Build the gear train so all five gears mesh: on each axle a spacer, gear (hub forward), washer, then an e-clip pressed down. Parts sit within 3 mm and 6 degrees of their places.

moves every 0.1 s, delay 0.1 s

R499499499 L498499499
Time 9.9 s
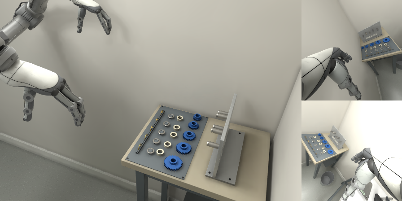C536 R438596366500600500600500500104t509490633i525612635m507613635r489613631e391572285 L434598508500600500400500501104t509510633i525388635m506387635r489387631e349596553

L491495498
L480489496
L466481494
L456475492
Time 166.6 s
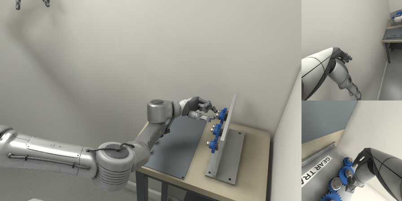C536 R557659444591506459540509591024t515523623i517579624m507547573r489546565e468638362 L363580540500600500413500450104t509510633i525388635m506387635r489387631e280589550

R478504516513505520500m500500505r500498504
R475506520515505523500m500500503r500498504
R473508522516505523500m500500502
R472511523516505523500r500500501e498502518
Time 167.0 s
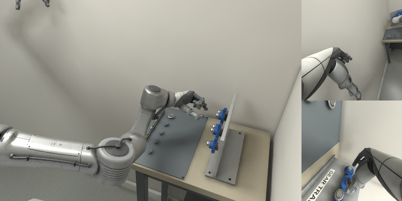C536 R547663451582538458544504590027t515521623i517581624m507546579r489543571e468638366 L363580540500600500413500450104t509510633i525388635m506387635r489387631e280589550

R472513524515505523500
R472513525515505523500
R472515525516505523500
R473516525516505523500
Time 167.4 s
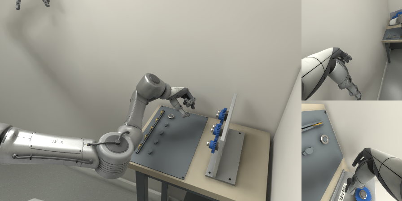C536 R535670462562570465550500587027t515521623i517581624m507547580r489543571e467639373 L363580540500600500413500450104t509510633i525388635m506387635r489387631e280589550

R475517523515505523500
R478517521515505522500
R480518520516505522500
R484517518516505523500
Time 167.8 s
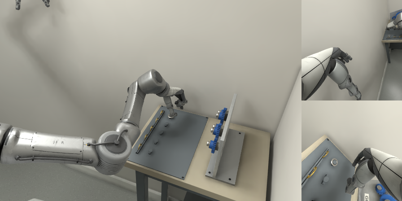C536 R524678472533592479556498583027t515521623i517581624m507547580r489543571e465644379 L363580540500600500413500450104t509510633i525388635m506387635r489387631e280589550

R488516515515505522500e495508509
R492515510513504519500e496507506
R496513506510503514500e497506505
R498507503506502508500
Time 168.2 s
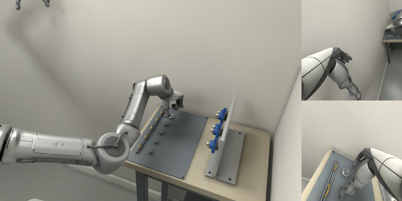C536 R519685479504600497562500579027t515521623i517581624m507547580r489543571e463648382 L363580540500600500413500450104t509510633i525388635m506387635r489387631e280589550

hold
hold
hold
R499504499t500502500i500498500
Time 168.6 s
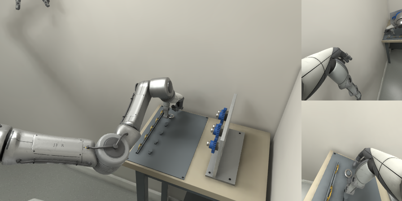C536 R518687480499600500563500578027t515521623i517581624m507547580r489543571e462649383 L363580540500600500413500450104t509510633i525388635m506387635r489387631e279589550

R498509499500500499500t501505500i501495500
R498509499t501508500i501492500
R499505499t502510500i501490500
R500502499t500501500i500498500
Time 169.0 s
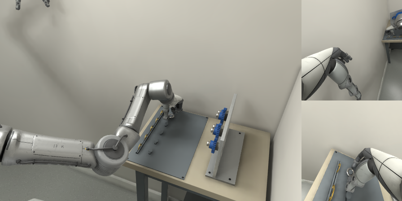C536 R518690480500600500563500578017t516527623i517574624m507547580r489543571e461651382 L363580540500600500413500450104t509510633i525388635m506387635r489387631e279589550

Rt501504499i501496499m500500499r500500499
Rt501508497i502492497m500500497r500500497
Rt501513497i502488496m500500496r500500497
Rt501510498i501491497m500500496r500500497
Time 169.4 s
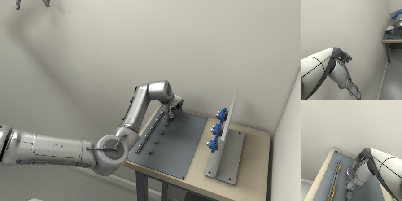C536 R518690481500600500563500578011t517531622i519570623m507547578r489543569e461651383 L363580540500600500413500450104t509510633i525388635m506387635r489387631e279589550

Rt501510497i501490496m500500497r500500497
Rt501511496m500500497r500500497
Rt501511496m500500497r500501497
R500499498t501511496m500500497r500501497
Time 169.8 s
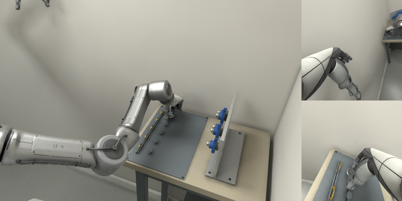C536 R518690481500600500563500578011t517532622i518569623m507547573r489544565e461651383 L363580540500600500413500450104t509510633i525388635m506387635r489387631e279589550

R500495498t501511497m500500497r500501497
R500490498499499499500t501511497m500500497r500501497
R501486499496497496500t501510497m500501497
R503485498491494493500t501510496r500501499
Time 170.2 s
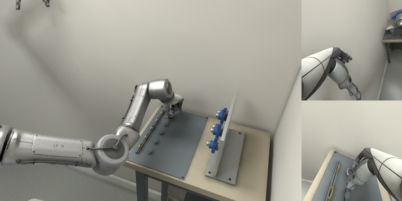C536 R518688480501600499562500578010t517532622i518569623m507547569r489545561e462650382 L363580540500600500413500450104t509510633i525388635m506387635r489387631e279589550

R506484496485491489500t501510496m500502499r500501499
R511483494481489485500t501510497
R515483491479488483500t501510497
R518483489478487483500t501510497
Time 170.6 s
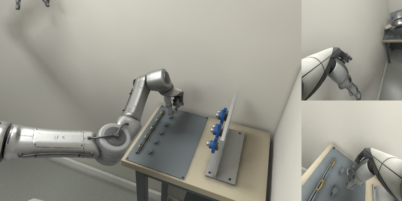C536 R523682478520596479552508585011t517532622i518569623m507549568r489546560e463643386 L363580540500600500413500450104t509510633i525388635m506387635r489387631e279589550

R522483486478487484500t501510497
R524484484478487484500t501510497
R526484483479487483500t501510497
R527485482479487483500t501510497
